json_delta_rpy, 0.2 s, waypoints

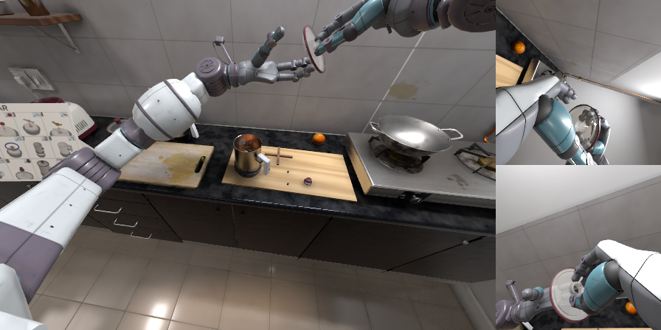R 721 -84 457, 23 75 -61, 97 -18 14, 22, tips 21 35 153, 33 77 154, 8 77 154. L 743 -23 435, -32 -76 57, -57 63 53, 119, tips 22 19 149, 30 -134 151, 6 -136 152. Base. Head 10 47. Camera 213 14 547, 67 12 -73, 17 -99 0

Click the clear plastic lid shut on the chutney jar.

{"right": {"position": {"x": -1.6, "y": -8.4, "z": 5.0}, "rotation": {"roll": 0.0, "pitch": 0.1, "yaw": 0.0}, "grip": 0.06, "thumb": {"thumb_x": 1.9, "thumb_y": 22.0, "thumb_z": -6.9}, "index": {"index_x": -1.7, "index_y": -10.8, "index_z": -3.4}, "middle": {"middle_x": -0.5, "middle_y": -9.7, "middle_z": -4.1}}, "left": {"position": {"x": -1.8, "y": 19.6, "z": -1.8}, "rotation": {"roll": 2.0, "pitch": -2.7, "yaw": 0.5}, "thumb": {"thumb_x": -0.1, "thumb_y": -0.6, "thumb_z": 0.1}, "index": {"index_x": 0.0, "index_y": -0.1, "index_z": 0.0}, "middle": {"middle_x": 0.0, "middle_y": 0.2, "middle_z": 0.0}}, "base": {"forward": -0.2, "left": 0.0, "turn_left": 0.0}}
